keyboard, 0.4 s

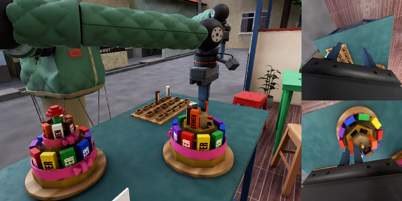R 162 218 557, 1 100 0, -62 0 -78, 13. L 353 125 1026, 0 100 0, 38 0 -93, 62. Base. Camera 391, -1 34 94, 100 4 0

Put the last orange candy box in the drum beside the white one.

R> f8 x5
